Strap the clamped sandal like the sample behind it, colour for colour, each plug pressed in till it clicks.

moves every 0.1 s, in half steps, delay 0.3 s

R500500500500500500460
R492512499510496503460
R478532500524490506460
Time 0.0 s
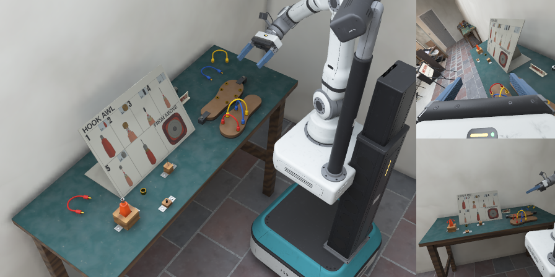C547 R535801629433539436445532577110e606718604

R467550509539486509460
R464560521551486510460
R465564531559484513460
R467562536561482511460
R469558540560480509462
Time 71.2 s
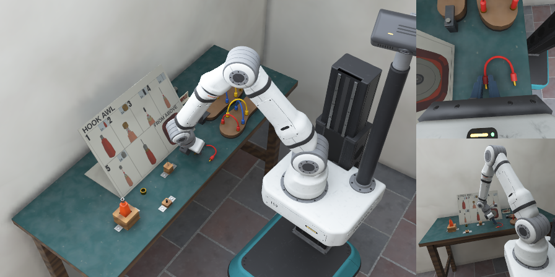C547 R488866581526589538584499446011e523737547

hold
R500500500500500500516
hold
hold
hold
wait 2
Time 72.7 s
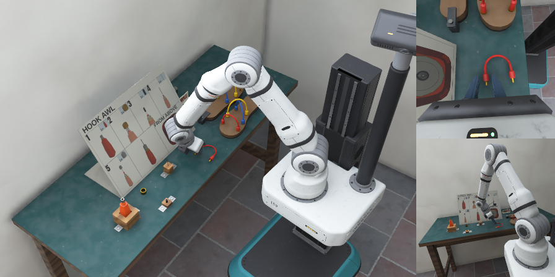C547 R486860578525589538583500444030e527734545

R471494514490546545500
R473496516487548543500
R475494514485548541500
R477494514481548539500
R485494511479548536500
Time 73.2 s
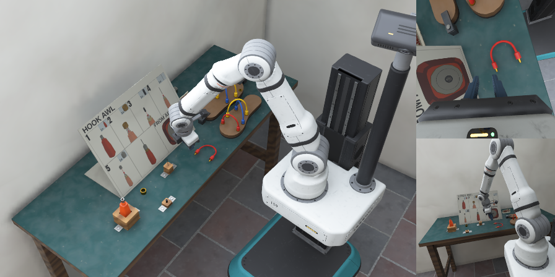C547 R478856580502596527554522419030e536729547

R495494508475550532500
R504494502472550530500
R508494501470550528500
R512492499470550524500
R512492499466550519500
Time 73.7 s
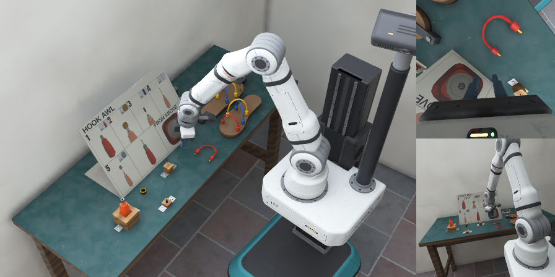C547 R474854583480597513506515401030e542727551

R512494497463548517500
R512494499461548515500
R512492499461550513500
R512492497459550509500
R514492497456548505500
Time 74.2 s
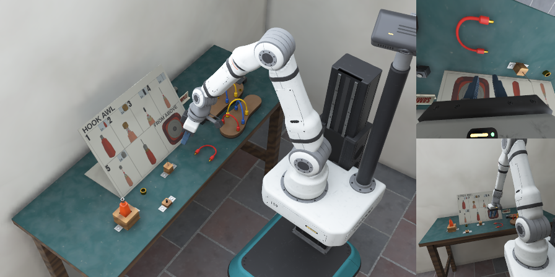C547 R477853582464593497463483409030e548726554

R514492499456548501500
R514494499456546497500
R514494497454544494500
R518494495453544490500
R523494494453544488500
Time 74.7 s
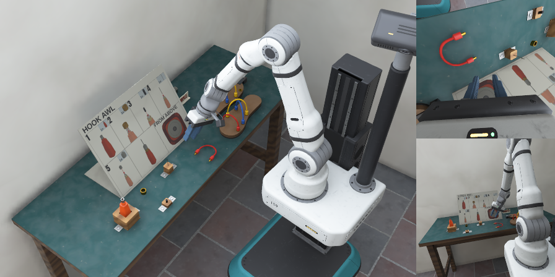C547 R480851582455587482431453446030e550726558

R531494488455542484500
R535496485455540480500
R539496483454538476500
R539496483454538474500
R541496483456536473500
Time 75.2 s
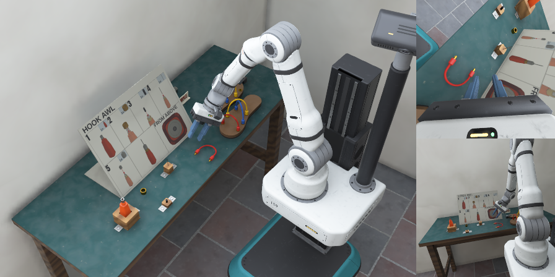C547 R487849579453580463413451503030e552726563

R542496481456536469500
R544500479457534465500
R544508479461530465500
R531524486476520478500
R514534495489508491500
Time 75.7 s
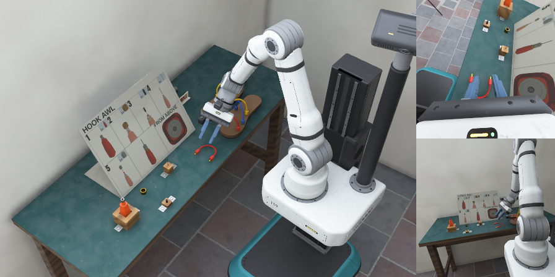C547 R497848575458575448412480543030e554727567

R504526498
R500510500
hold
hold
R494524494502498500500
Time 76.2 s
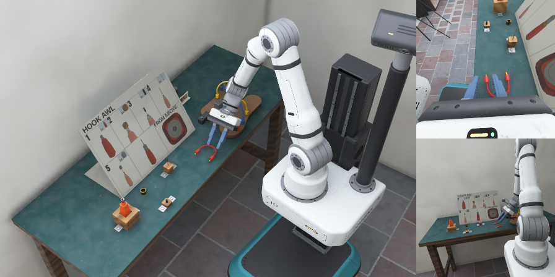C547 R502853573462571441416500555030e551730572

R493544485502496500500
R491552485
R493544491
R496534496500500500500
R498524498
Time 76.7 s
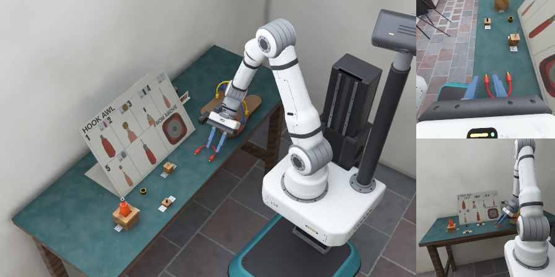C547 R501859571463572441415499553030e546734576

R500514500
R500508500
hold
hold
R500502500500500500470
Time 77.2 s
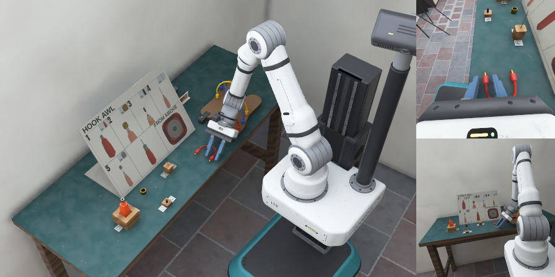C547 R500866570463572441415499553030e543737580

hold
hold
hold
hold
hold
hold
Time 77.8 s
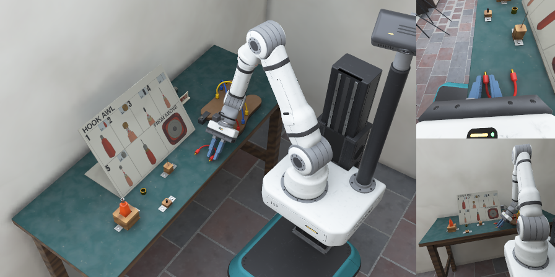C547 R501866570463571441415499553012e543737580

hold
R500470500
R500434504502498502500
R497410516511494511500
R489412533522486522500
R484424551532478531500
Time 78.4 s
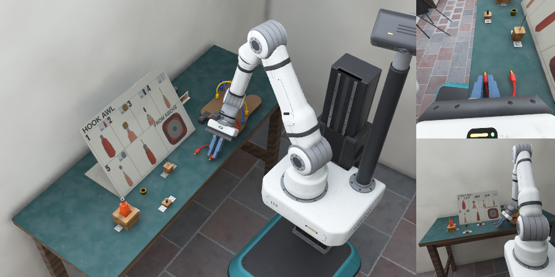C547 R501860571463572441415499553011e547734576

R481438561537474535500
R479446569541472537500
R478448571541470535500
R478448573544470533500
R478448575544468533500
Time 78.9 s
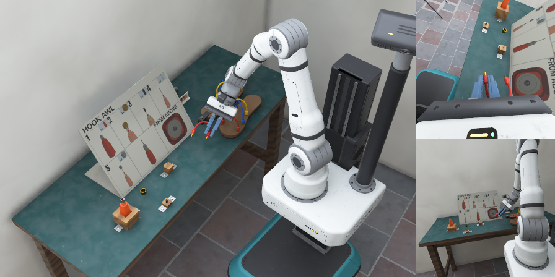C547 R497841584453575454412464531011e558725564

R482452577544468531500
R488458581544466529500
R497470586546466528500
R509484591546466526500
R517494594544464524500
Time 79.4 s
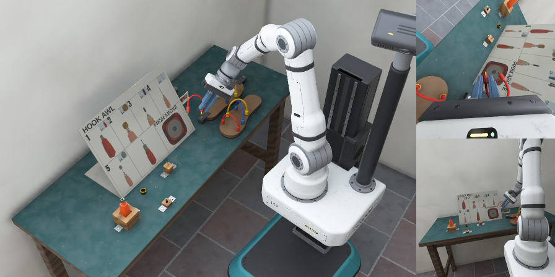C547 R492828605441575469427435481011e562724563

R522498598544462522500
R524500600547462520500
R524500602547462520500
R524500602545460520500
R524500604545458518500
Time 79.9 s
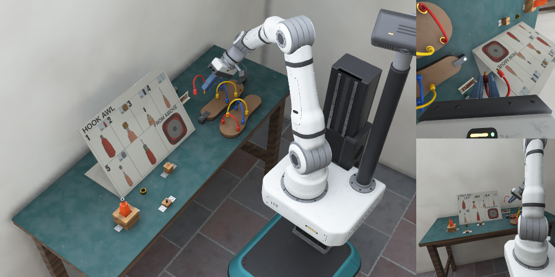C547 R496826628435573478451438439011e563728574

R524500606545458516500
R528502606543456513500
R536508599541456513500
R545516590541454513500
R557530571539454515500
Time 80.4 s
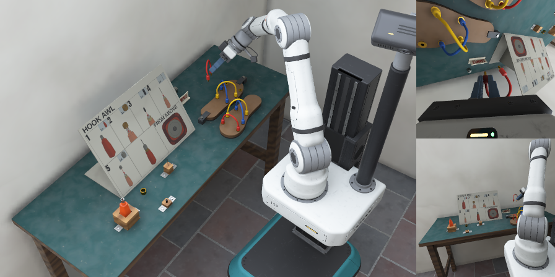C547 R502826655432570480489464407011e564737591

R564550553535454513500
R550578534525466508500
R527594516516480505500
R508584505508492503500
R502558500
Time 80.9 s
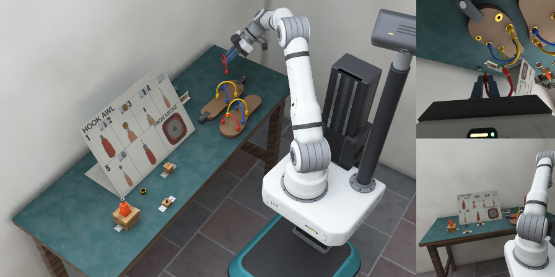C547 R516837673432569476529495404011e568751607

R500528498
hold
hold
hold
hold
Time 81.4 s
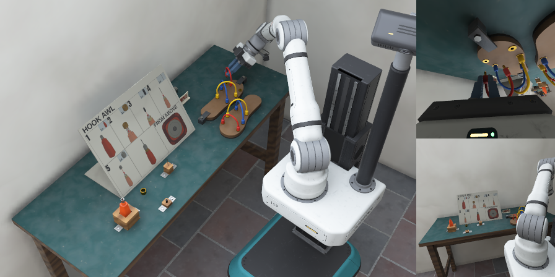C547 R517850673432569476533499405011e568757612

R498512498
R498524494498500500500
R498528494
R500524496
R500520500
R500516500
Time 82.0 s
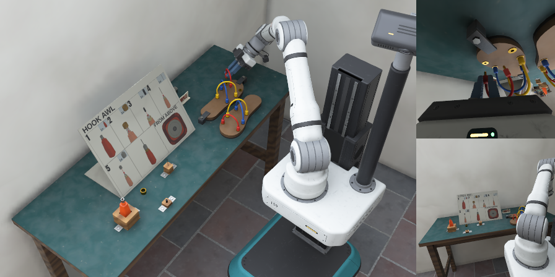C547 R517853672432569475533498405011e568759613

R500514500
R500512500
R500508500
hold
R500502500500502498500
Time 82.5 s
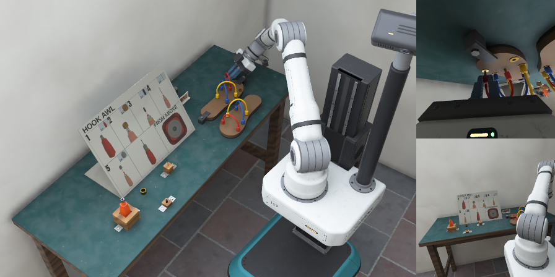C547 R517858672432569475532498405011e568761615

hold
hold
R500510500
R500518500
R500522500
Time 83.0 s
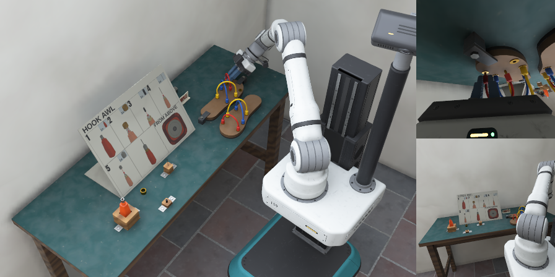C547 R517858672432569476532498405011e568761615

R500524500
R500522500
hold
R500518500500500496500
hold
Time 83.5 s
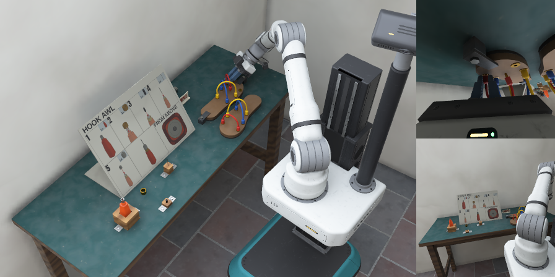C547 R517860672431568475532498405011e568762616

R500516500
R500508500
R500498500
hold
R500496500
hold
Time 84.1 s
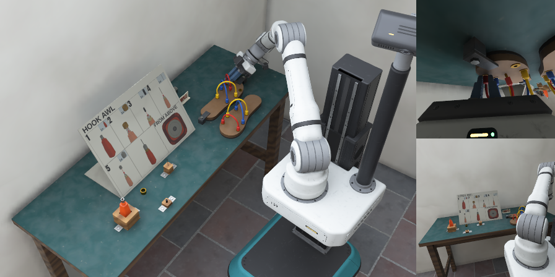C547 R517860672432569475532498405011e568762616

hold
R500498500500500500517
hold
hold
hold
hold
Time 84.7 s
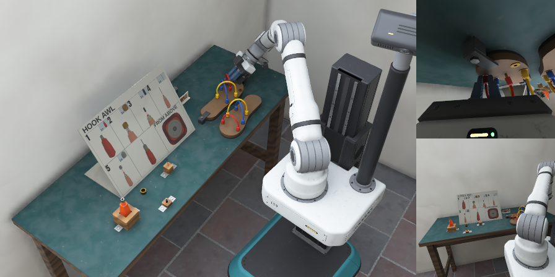C547 R517860672433570476532498405017e568761615

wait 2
R519478508
R538456507502502496500
R544452475507504489500
R531464436509506483500
R515482433509504483500
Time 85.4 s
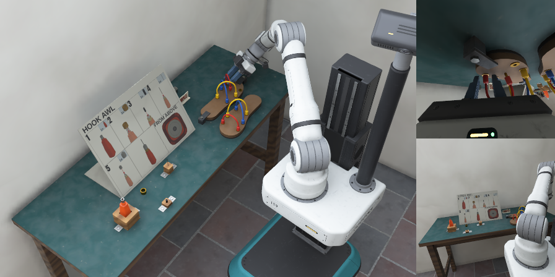C547 R521856673433570476531498405028e570759614

R506494452505502488500
R500504478
R499502492500500498500
hold
hold
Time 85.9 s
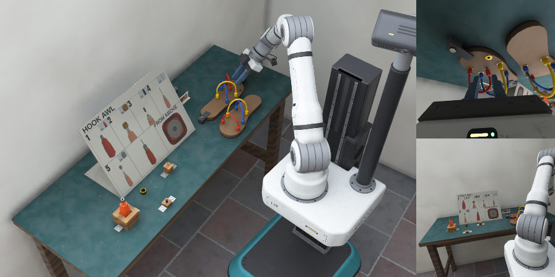C547 R525851661440578483528500404028e570745602

R496504498512500501500
R490512497522500504500
R487514493528500504500
R486516495526500502500
R484518495518500501500
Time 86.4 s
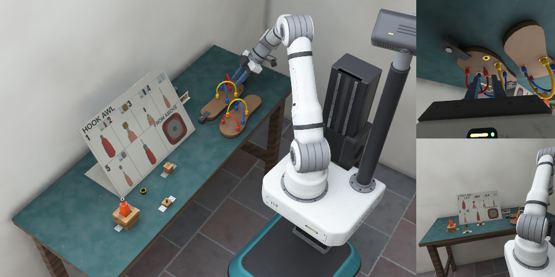C547 R524852661440579487528506404028e570744600

R480520494
R484520497
R488512497
hold
hold
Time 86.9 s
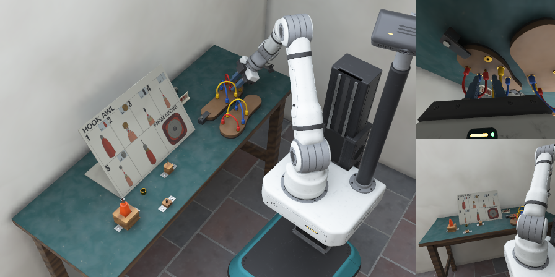C547 R520857659439579499528520406028e568743599

R500500500500502500472
hold
hold
hold
hold
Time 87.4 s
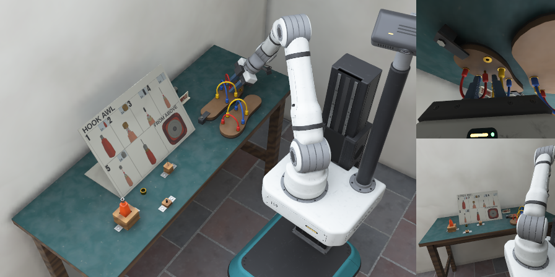C547 R519858659439579499527520406023e567743599

hold
hold
hold
R504490498490494499500
R514482499482488499500
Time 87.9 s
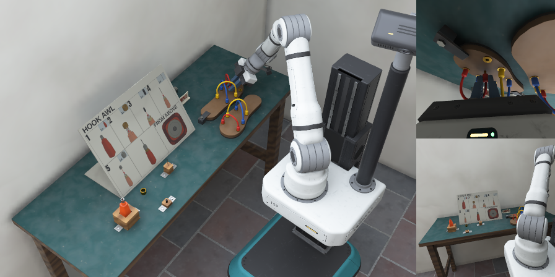C547 R519858659439579499527520406011e567743599

R536484505478484496500
R549490510480486496500
R547496510482488499500
R532502506484490499500
R516502503
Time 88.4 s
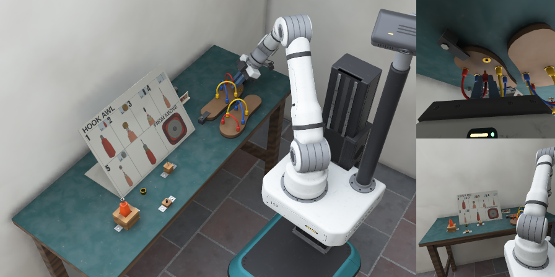C547 R525855660441579483536507407011e570746603

R506500500496496500500
hold
R500500500500500500500
hold
R500500500500502500500
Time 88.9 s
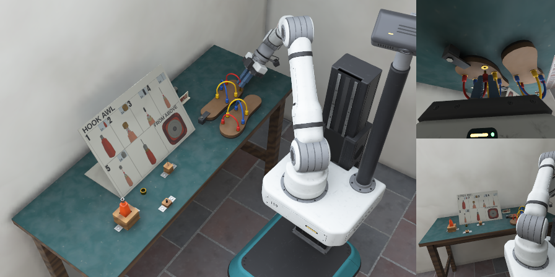C547 R530855661443578474542500409011e572750606

R500502500498504500500
R500508500
R500512500
R500514500
R500512500
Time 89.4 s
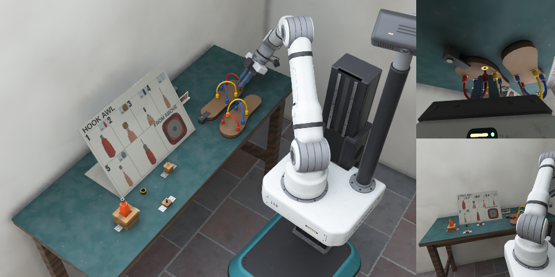C547 R530856661442578474540499408011e572750607

R500508500
hold
hold
hold
R500508500
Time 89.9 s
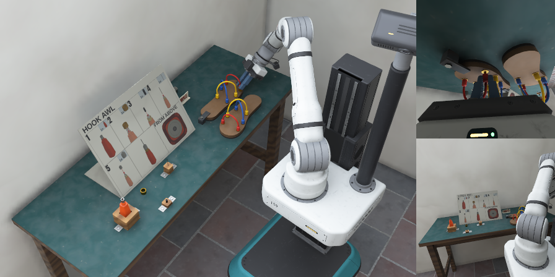C547 R530858661442577474540499408011e572751608

R500516500
R500522500
R500524500
R500520500
hold
hold
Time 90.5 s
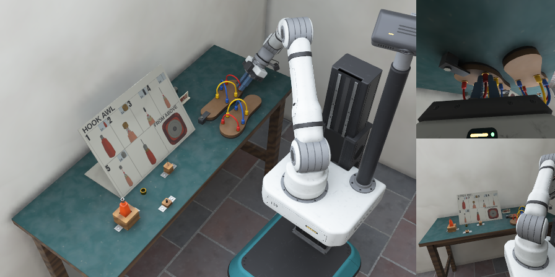C547 R530860661442577474540500408011e572752609

R500508500500500496500
R500498500
R500496500
hold
R500496500
hold
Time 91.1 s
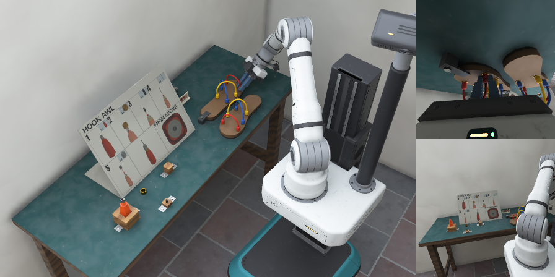C547 R530860661442578474540499408011e571752608

R500496500500500500516
R500498500
hold
hold
hold
hold
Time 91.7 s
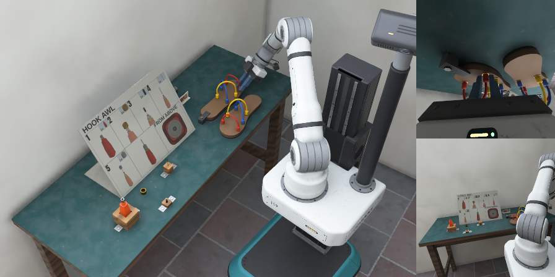C547 R530860661443578475540499408024e571752608

hold
R514484505500500500503
R527464510502500500500
R537444511508504505500
R534432503515506509500
R529418486515506509500
R522406470510504505530
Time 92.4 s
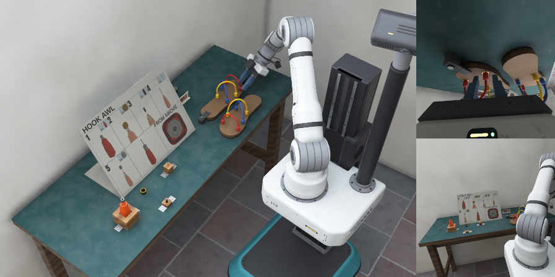C547 R533855662442578476539500408030e574749606

R519400461498500498500
R519400459489494493500
R516420469485492493500
R510446479487494493500
R505474488
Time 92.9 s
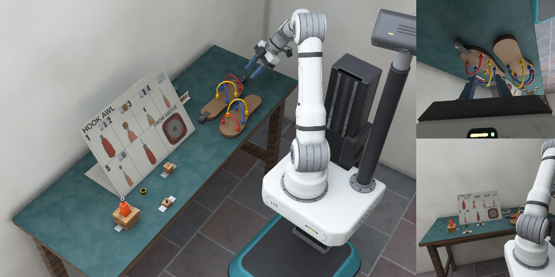C547 R540833656439577483536508407052e579735589

hold
R500500500498500500500
hold
hold
hold
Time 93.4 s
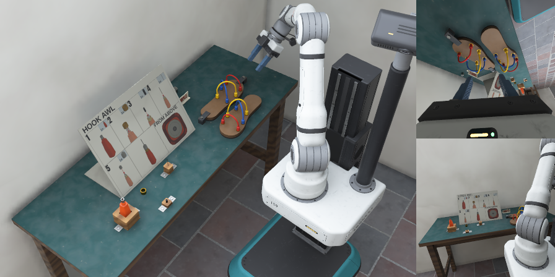C547 R542823653443578475540500408060e579733587

hold
hold
hold
hold
hold
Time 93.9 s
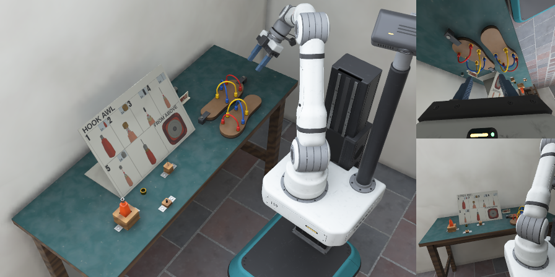C547 R542823653443578475540499408060e579733587

hold
hold
hold
hold
hold
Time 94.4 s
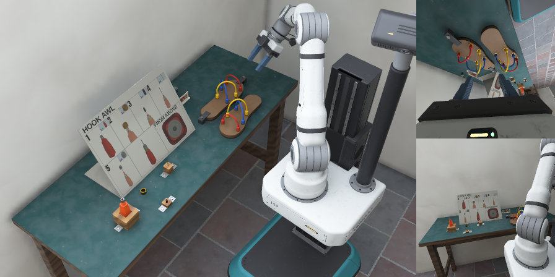C547 R542823653443578475540499408060e579733587

done
